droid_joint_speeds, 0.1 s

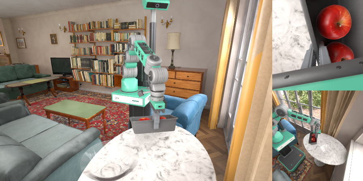R joints -41 35 9 76 0 61 98, 481 369 920, -2 -1 -100, -84 -54 2, 10. Torso joints 528. Camera 1129 562 1303, -87 -41 -28, -42 91 0

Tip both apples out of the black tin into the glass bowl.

[0.30, -0.30, 0.03, 0.16, -0.02, -0.55, -0.23, 1.00, -0.001]
